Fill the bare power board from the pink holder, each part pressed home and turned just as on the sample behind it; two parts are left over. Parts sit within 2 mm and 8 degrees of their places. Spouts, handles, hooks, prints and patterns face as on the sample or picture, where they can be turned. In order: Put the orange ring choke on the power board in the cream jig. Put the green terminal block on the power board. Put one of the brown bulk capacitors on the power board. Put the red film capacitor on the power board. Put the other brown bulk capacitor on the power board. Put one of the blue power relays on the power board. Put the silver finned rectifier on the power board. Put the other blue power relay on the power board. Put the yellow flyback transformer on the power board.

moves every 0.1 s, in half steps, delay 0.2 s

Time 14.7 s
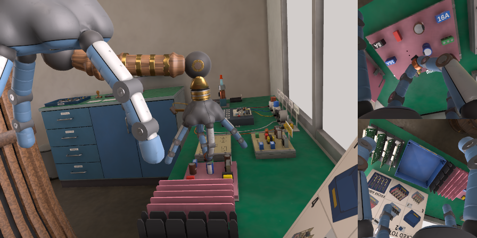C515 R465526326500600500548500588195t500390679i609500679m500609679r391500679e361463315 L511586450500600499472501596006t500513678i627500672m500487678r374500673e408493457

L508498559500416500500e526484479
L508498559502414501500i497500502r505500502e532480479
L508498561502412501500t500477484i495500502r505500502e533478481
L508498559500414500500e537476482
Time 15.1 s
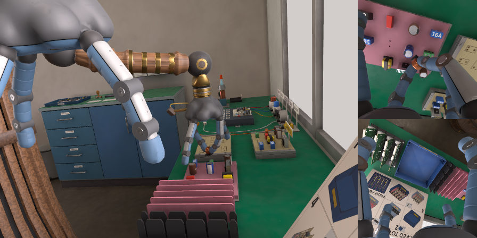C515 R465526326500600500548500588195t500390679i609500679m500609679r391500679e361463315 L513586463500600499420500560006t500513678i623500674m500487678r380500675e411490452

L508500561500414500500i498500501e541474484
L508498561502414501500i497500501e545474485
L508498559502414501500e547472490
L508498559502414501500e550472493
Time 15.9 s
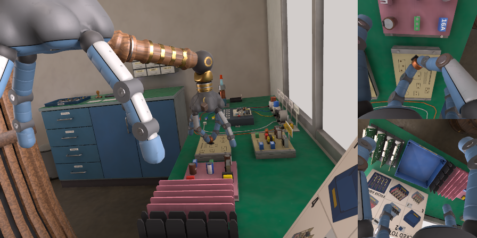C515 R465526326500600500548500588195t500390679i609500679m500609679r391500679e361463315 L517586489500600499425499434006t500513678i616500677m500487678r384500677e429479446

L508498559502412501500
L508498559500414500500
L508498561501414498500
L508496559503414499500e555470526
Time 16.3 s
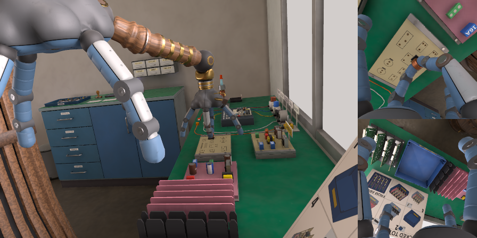C515 R465526326500600500548500588195t500390679i609500679m500609679r391500679e361463315 L520586502500600500483500401006t500513678i616500677m500487678r384500677e441473448

L508498559502414501500
L508498559500414500500
L507498559500416500500
L508496555502420501500
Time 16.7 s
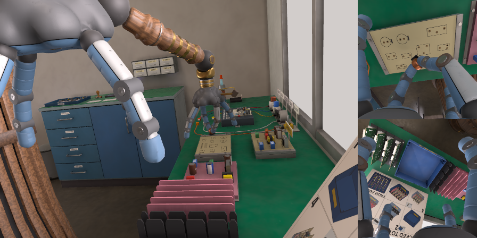C515 R465526326500600500548500588195t500390679i609500679m500609679r391500679e361463315 L522586516500600500549500413006t500513678i616500677m500487678r384500677e452467454

L506498548502428501500e539478537
L506502542501438498500
L504510533501450498500
L500520525502464501500
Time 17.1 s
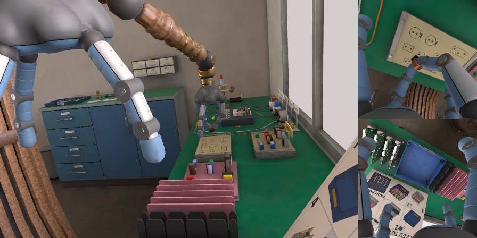C515 R465526326500600500548500588195t500390679i609500679m500609679r391500679e361463315 L524587527500600500589500455006t500513678i616500677m500487678r384500677e462462462

L501530517500476500500
L501530511501484498500
L496524505
L497514501501498498500
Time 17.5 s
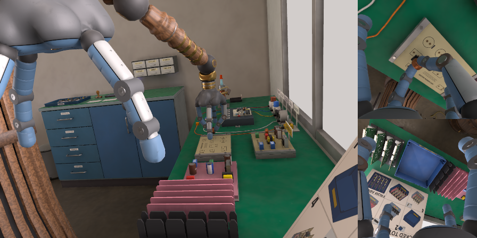C515 R465526326500600500548500588195t500390679i609500679m500609679r391500679e361463315 L525592532499600500598501480006t500513678i616500677m500487678r384500677e465462470

hold
L498498499500500500500
hold
L496498499
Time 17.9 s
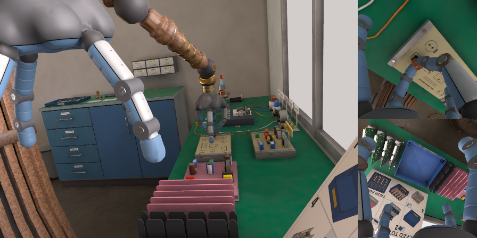C515 R465526326500600500548500588195t500390679i609500679m500609679r391500679e361463315 L525595533500600500598500482006t500513678i616500677m500487678r384500677e464464473

hold
hold
L496496499
hold
hold
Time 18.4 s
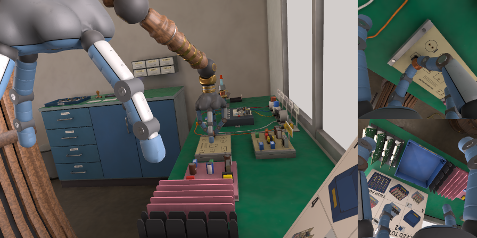C515 R465526326500600500548500588195t500390679i609500679m500609679r391500679e361463315 L525595533500600500598500482006t500513678i616500677m500487678r384500677e464464473

L498498499
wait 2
L497500501500502500500
L497502501
L497504501
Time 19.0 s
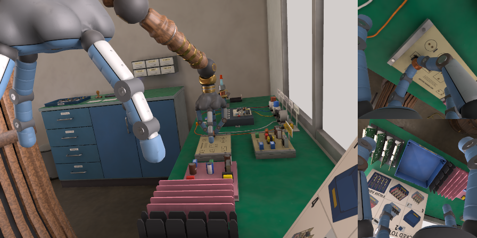C515 R465526326500600500548500588195t500390679i609500679m500609679r391500679e361463315 L525595533500600500598500482006t500513678i616500677m500487678r384500677e464464473

L497508501
L497512501
L497516501
L496524501
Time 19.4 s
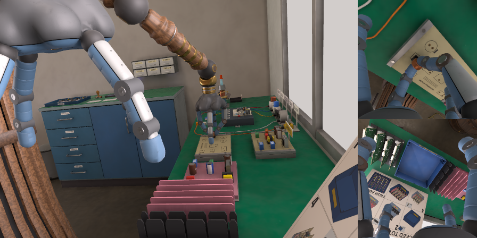C515 R465526326500600500548500588195t500390679i609500679m500609679r391500679e361463315 L525596533500600500598500481006t500512678i616500677m500487678r384500677e464465474

L496530501
L497536501
L496538501
L495538503
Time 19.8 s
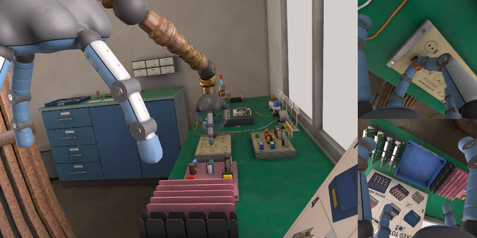C515 R464526326500600500548500588195t500390679i609500679m500609679r391500679e361463315 L525597533500600501598500481005t500512677i616500677m500487678r384500677e464465476

L495538503
hold
hold
L493530502
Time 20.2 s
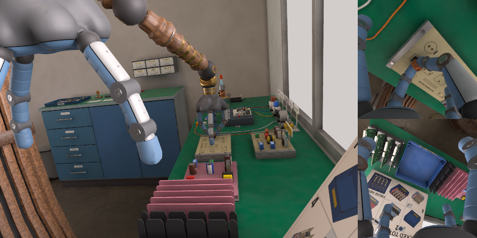C515 R464526326500600500548500588195t500390679i609500679m500609679r391500679e361462315 L525597533500600501598500481005t500512677i616500677m500487677r384500677e464465477

L493520502e500502506
L493510502
L495500503
L493494502
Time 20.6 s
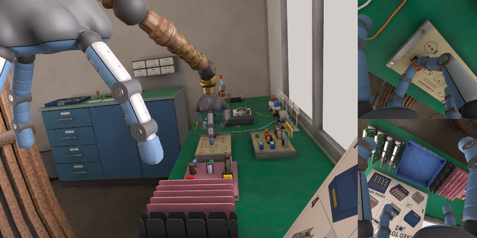C515 R464526326500600500548500588195t500390679i609500679m500609679r391500679e361463315 L525597533500600501598500481005t500512677i616500677m500487677r384500677e464465476

L496490501
L496488501
hold
hold
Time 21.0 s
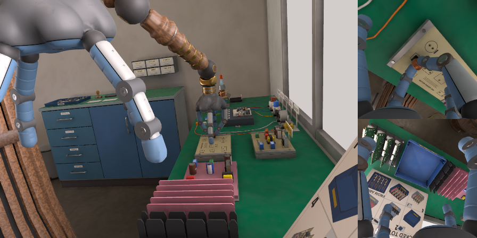C515 R465526326500600500548500588195t500390679i609500679m500609679r391500679e361463315 L525596533500600500598500481006t500513678i616500677m500487678r384500677e465464474

hold
hold
hold
hold
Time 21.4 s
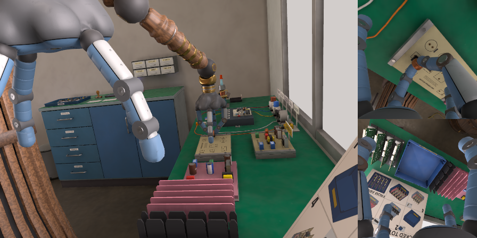C515 R465526326500600500548500588195t500390679i609500679m500609679r391500679e361463315 L525595533500600500598500481006t500513678i616500677m500487678r384500677e465464473

hold
L499498502
hold
hold
hold
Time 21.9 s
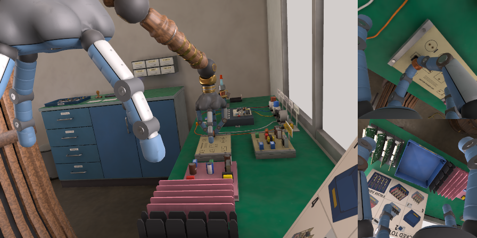C515 R465526326500600500548500588195t500390679i609500679m500609679r391500679e361463315 L525595533500600500598500481006t500513678i616500677m500487678r384500677e465464474

hold
L496498499500502500500
L496500499
L497502501
L497502501
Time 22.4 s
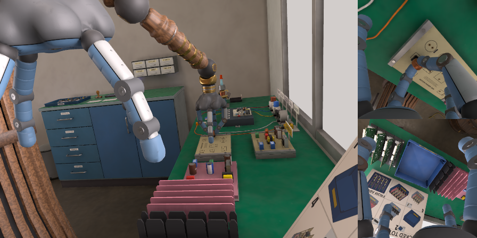C515 R465526326500600500548500588195t500390679i609500679m500609679r391500679e361463315 L525595533500600500598500480006t500513678i616500677m500487678r384500677e465464474

hold
L498500499
hold
hold
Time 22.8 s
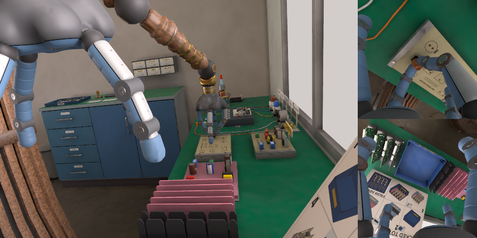C515 R465526326500600500548500588195t500390679i609500679m500609679r391500679e361463315 L525596533500600500598500480006t500513678i616500677m500487678r384500677e464464474

hold
L496504501
L496512501
L498516499
L498520499t500477485m500535474
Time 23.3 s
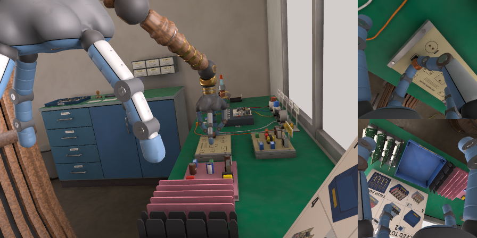C515 R465526326500600500548500588195t500390679i609500679m500609679r391500679e361463315 L525597533499600500598501480006t500513678i616500677m500487678r384500677e464465475

L498526499
L498532499m500534475
L496530501498500499500
L496530501
